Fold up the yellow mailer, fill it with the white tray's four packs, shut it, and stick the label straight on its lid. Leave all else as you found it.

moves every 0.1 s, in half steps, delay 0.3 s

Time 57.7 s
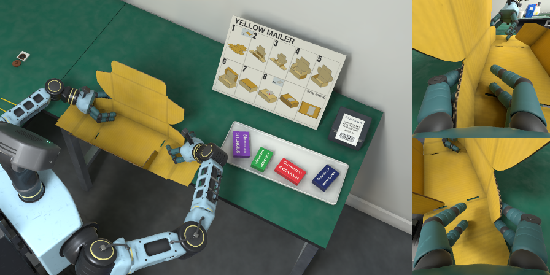C559 R493914489446565554571499571050t519467631i519534631m481533631r481467631e503870386 L435916525594527480478506403030t519523631i519477631m481477631r481523631e334895478

hold
hold
R499502502
R499504504i500497500
Lr500506502
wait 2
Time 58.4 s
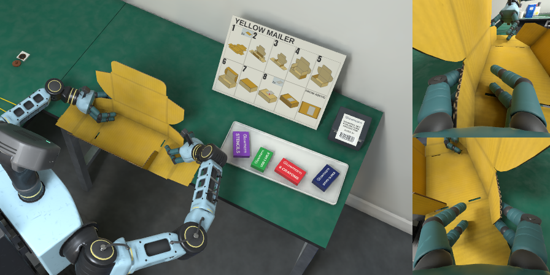C559 R493914489446564554571500571050t519467631i519534631m481533631r481467631e503871386 L435916525594527480478506403030t519523631i519477631m481477631r481523631e334895478

hold
R476500476500496500500e513498470
R449500455500494500500
R419502454500492500500
R401502473500490500500i500497499
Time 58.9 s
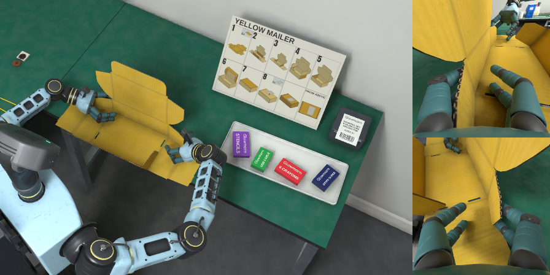C559 R493915489446564554571500571050t519467631i519533631m481533631r481467631e503871386 L435916525594527480478506403030t519523631i519477631m481477631r481523631e334895478

R397502511
R404500544499496502500
R423500572499502502500 Li500503499
R446500582500506500500
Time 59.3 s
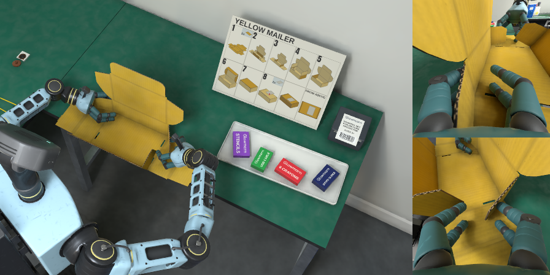C559 R482915483444565552568499573050t519468631i519533631m481533631r481467631e505872380 L435916525594527480478506403029t519523631i519478631m481477631r481523631e334895478

R468500566t500499500
R493500538i500501500
R539502495i500502501e507494491
R585500460503500500500e525492459
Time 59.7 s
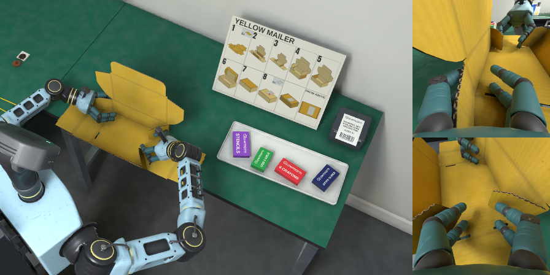C559 R470915493444565552568500573046t519468631i519530630m481533631r481467631e501872390 L435916525594527480478506403030t519523631i519477631m481477631r481523631e334895478

R610500431509494492500i500503501
R610496416520484485500
R582492409535468469500
R551490406547456456500
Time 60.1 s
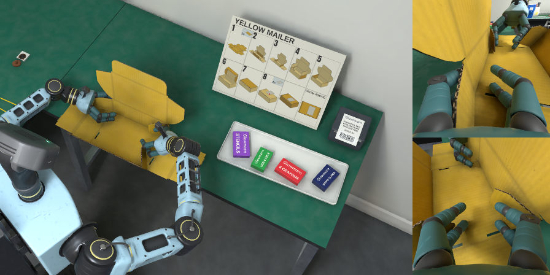C559 R476914493445564553569499572048t519467631i519531631m481533631r481467631e503871386 L435916525594527480478505403030t519523631i519476631m481477631r481523631e334895478

R529486405559448447500 Li500505499
R516484408562442444500
R510484409563440443500
R509484411564440441500e500496396
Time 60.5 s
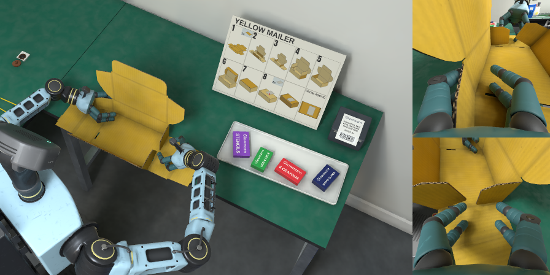C559 R488913479447563557555475580049t519467631i519533631m481533631r481467631e507872371 L435916525594527480478505403031t519523631i519476631m481477631r481523631e334895478

R509484411566440442500e496492398
R509484411566440442500
R509484411566440442500 Li500506498
R507486417562442444500
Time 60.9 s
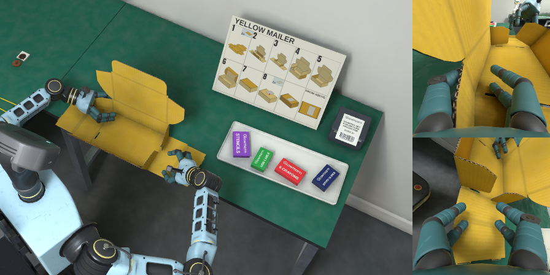C559 R490910465448560561518437576050t519467631i519533631m481533631r481467631e507872354 L435916525594527480478506403031t519523631i519476631m481477631r481523631e334895478

R505490438548458459500
R503494464527474475500
hold
hold
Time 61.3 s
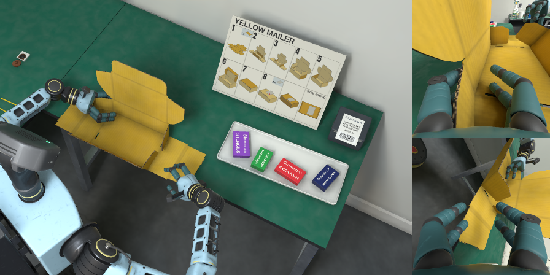C559 R491908452447555565475417550050t519467631i519533631m481533631r481467631e505871341 L435916525594527480478506403030t519523631i519477631m481477631r481523631e334895478

hold
R500502503
R493502502502500501500i500499500r500501500
R453500504505510504500t500505500i500492499m500492499r500508499
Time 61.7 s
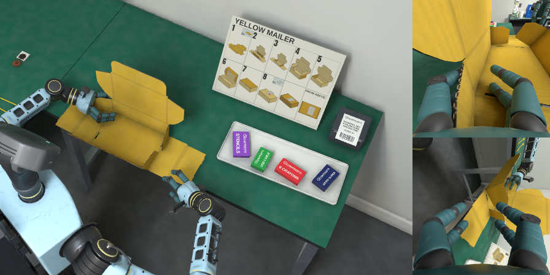C559 R491907449446553565466415541050t519467631i519533631m481533631r481467631e505870339 L435916525594527480478506403030t519523631i519477631m481477631r481523631e334895478

R407498505509520507500t500503500i500498500m500497500r500502500
R367496510513528510500t500507499i500489498m500490498r500511498
R347494517514530511500t500500501i500502500m500501500r500498500 Li500506499r500507502
R340494535513528510500t500499500i500502500r500498500
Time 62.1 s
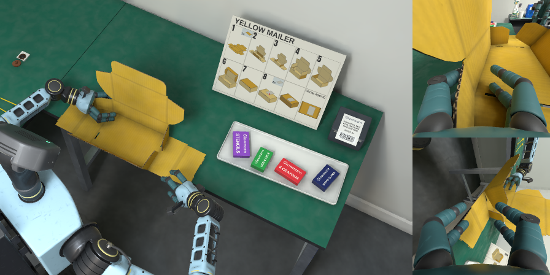C559 R486907449447551568468414540043t519470631i519529631m481529631r481471631e504870337 L435916525594527480478506403030t519523631i519477631m481477631r481523631e334895478

R341494553514522508500t500497501m500504501
R344494569512518507500
R353494577511516506500
R359496582509518505500
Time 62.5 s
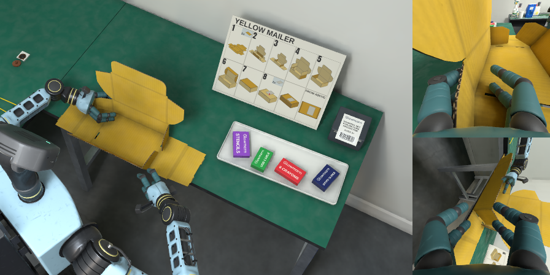C559 R464907453457546578477411540043t519470631i519529631m481529630r481471631e502874336 L435916525594527480478506403030t519523631i519477631m481477631r481523631e334895478

R372494585508520503500
R406486581505518504500
R443478575
R480476561
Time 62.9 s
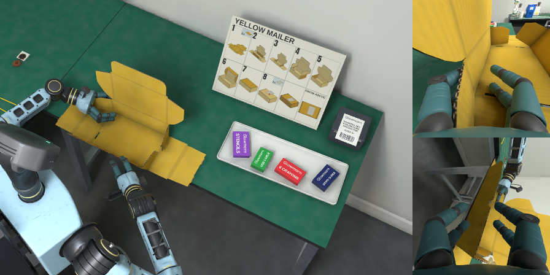C559 R441907465461541583482409536045t519469631i519530631m481530631r481470631e491893349 L435916525594527480478506403030t519523631i519477631m481477631r481523631e334895478

R500480548
R510484539
R512488533
R511492524
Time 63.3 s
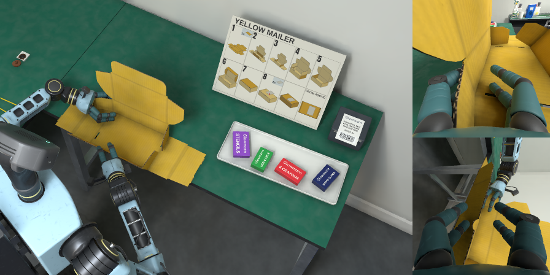C559 R435904475465539585485408536045t519469631i519530631m481530631r481470631e483900360 L435916525594527480478506403030t519523631i519477631m481477631r481523631e334895478

R509496517
R507500511
hold
Rr500502500
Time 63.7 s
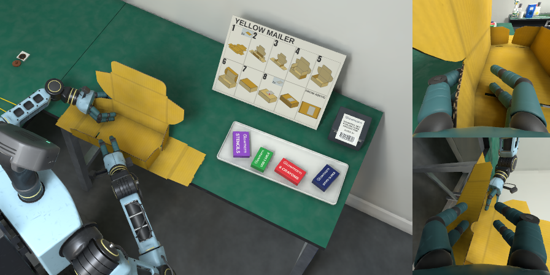C559 R436902479465539585485408536045t519469631i519530631m481530631r481468631e484899364 L435916525594527480478506403030t519523631i519477631m481477631r481523631e334895478

Li500506498
R501502498
R498502493
R496504489r500502500
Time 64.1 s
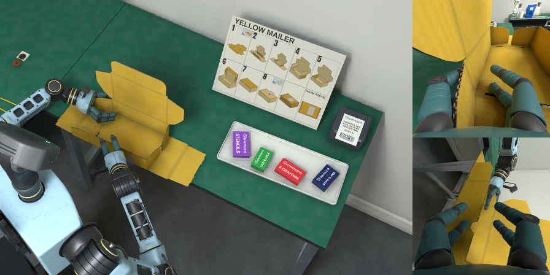C559 R436902479465539585485408536045t519469631i519530631m481530631r481469631e484899364 L435916525594527480478506403030t519523631i519477631m481477631r481523631e334895478

R494506488
R493508487
R495510481r500499500
R504516465r500499500
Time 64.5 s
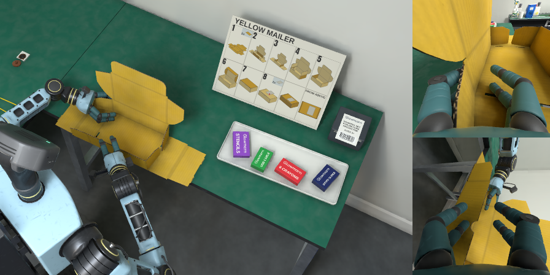C559 R436902478466539585485408536045t519469631i519530631m481530631r481470631e483900363 L435916525594527480478506403030t519523631i519477631m481477631r481523631e334895478

R522522446
R554522431498494499500
R589516422497488498500
R617510419494484498500 Li500505499
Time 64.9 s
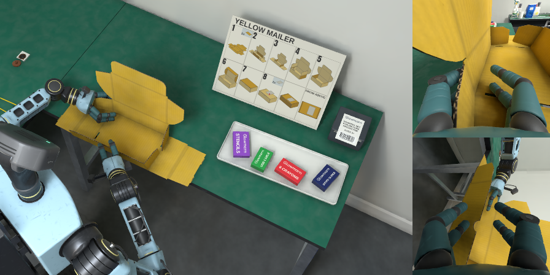C559 R436904473466539585485408536045t519469631i519530631m481530631r481470631e484899358 L435916525594527480478506403030t519523631i519477631m481477631r481523631e334895478

R636504421494482498500
R649502424494482498500e580352418
R658502431492482497500
R663506445494480498500
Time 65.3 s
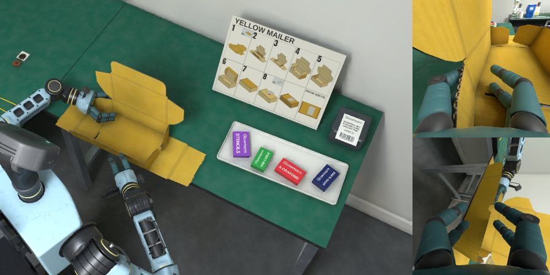C559 R452907459459542581480409537045t519469631i519530631m481530631r481469631e497884344 L435916525594527480478506403030t519523631i519477631m481477631r481523631e334895478

R660512458494478498500
R655516471498474499500
R644516478498474499500
R605512486500480500500
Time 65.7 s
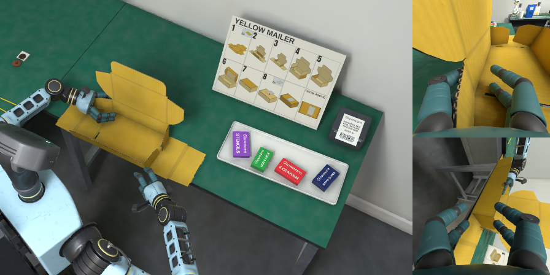C559 R473908450453546575475411539045t519469631i519530631m481530631r481469631e503869334 L435916525594527480478506403030t519523631i519477631m481477631r481523631e334895478

hold
R527502498
hold
hold
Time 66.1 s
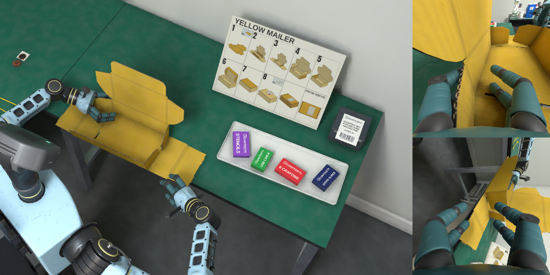C559 R491910447445547569471412536045t519469631i519530631m481530631r481469631e504870336 L435916525594527480478506403030t519523631i519477631m481477631r481523631e334895478

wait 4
R502500504
Lr500508502
hold
hold
R500502503
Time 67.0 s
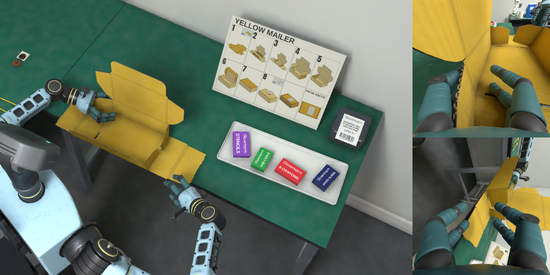C559 R492910447444547569471412536045t519469631i519530631m481530631r481469631e504870337 L435916525594527480478506403030t519523631i519477631m481477631r481523631e334895478

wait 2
Rt500513500i500498500m500498500r500501500
Rt500515499
Rt500515499
Rt500515497
Rt500515497
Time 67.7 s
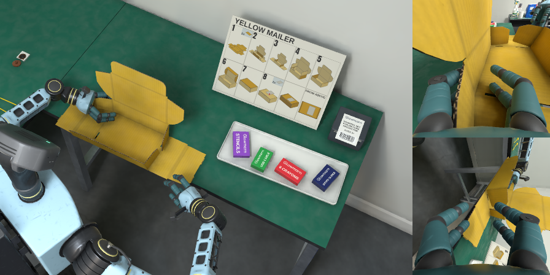C559 R492910447444547569471412536035t519478631i519529631m481529631r481470631e504870337 L435916525594527480478506403030t519523631i519477631m481477631r481523631e334895478

Rt500514496
Rt500510497
hold
hold
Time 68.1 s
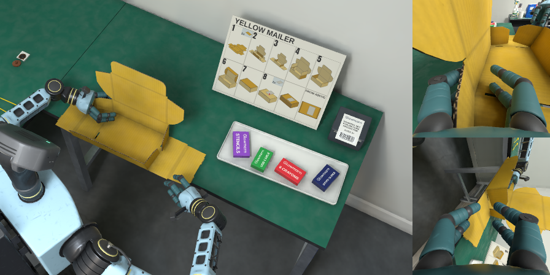C559 R492910447444547569471412536016t519496628i519528631m481529631r481470631e504870337 L435916525594527480478506403030t519523631i519477631m481477631r481523631e334895478

hold
R498532506502502501500 L501520498504498501500
R499556512505504504500 L501520498508498499500
R502562527506504505500 L501520498510498497500
R507546543506502505500 L501518498510498497500i500505498
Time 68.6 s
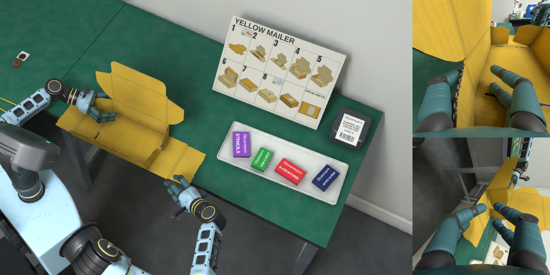C559 R492910447444547569471412536011t519501626i519528631m481529631r481470631e504871337 L435916525594527480478506403030t519523631i519477631m481477631r481523631e334895478

R510520551506500505500 L501518498511498499500
R512496553506494505500 L501518498511498499500
R510466536506486505500
R507442521506472505500e516492548 L503520500
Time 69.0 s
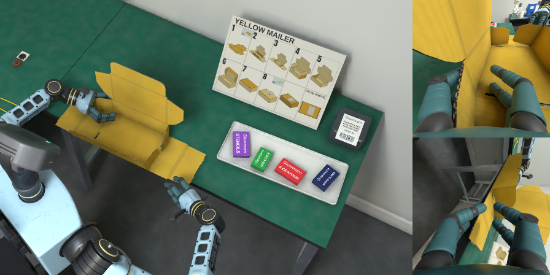C559 R492918451444543571473410534011t519501626i519528631m481529631r481470631e502877342 L434915525595526481478509403030t519523631i519477631m481477631r481523631e334895477

R504426511505450507500e522484573 L503520500
R498418509505432509500e524480605 Lr500507502
R483408515509434512500
R463398522510448516500r500502499
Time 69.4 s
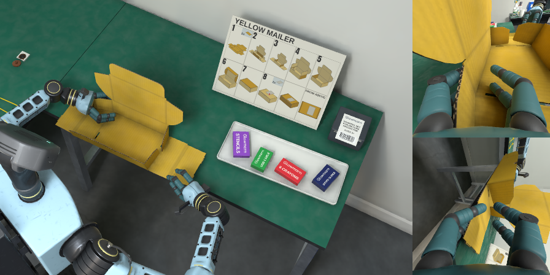C559 R494913456437539567473408528011t519501626i519528631m481529631r481470631e504877350 L434915525595526482479512403030t519523631i519476631m481477631r481524631e334895476

R440398531512468520500r500504499 Lr500506502
R421406539513484526500r500506499 Li500506499
R406424545515494530500r500507499
R402444547515498532500r500507500e480528522
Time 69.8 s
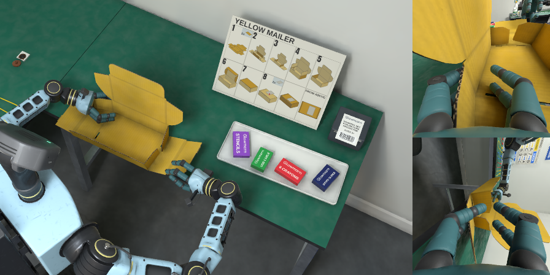C559 R490899457417532546472405515011t519501626i519528631m481529631r481468631e506875364 L434915525595526482478512403031t519523631i519476631m481477631r481524631e334895476

R409468545514500531500
R425492538513500528500r500503501
R461526520510500523500r500498501
R493556505508500516500r500493501 Li500507499r500505502
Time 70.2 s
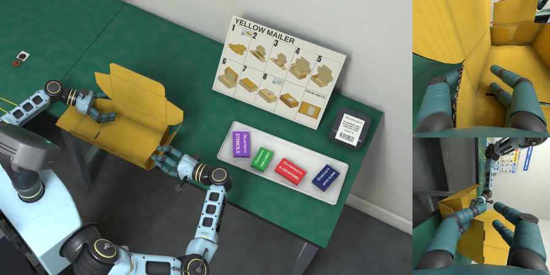C559 R476887464411516544486401507011t519501626i519528631m481529631r481473631e504879368 L434915525595526482478512403031t519523631i519476631m481477631r481524631e334895476

R514578496503500505500r500488501
R516584492495502491500r500488501
R499578494480508461500r500488500e519482476
R481564495463516433500r500489500
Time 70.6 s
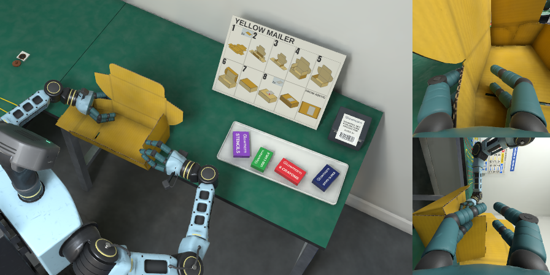C559 R470890467410503544497400501011t519501626i519528631m481529631r481474631e499884370 L434915525595525482478512403030t519523631i519477631m481477631r481524631e334895476

R472548501453522417500r500499499
R472534503452526419500r500506499 Li500506498r500504502
R483520509464522439500m500496501r500508500
R492510514478512460500m500492500
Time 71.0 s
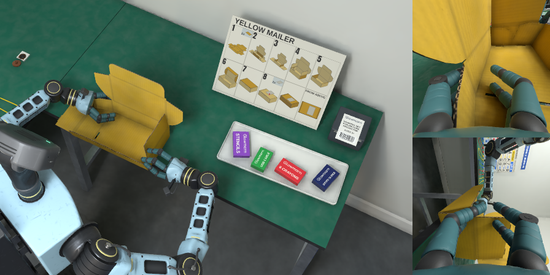C559 R470902466415526546478403513011t519501626i519528631m481529631r481462631e503880366 L434915525595525482479512403030t519523631i519477631m481477631r481524631e334896476

R501506524482500471500r500504500
R503506535479490468500m500490499 Li500507498r500505501
R502504537471484457500m500489499
R495502532465480444500m500489498 Li500508498
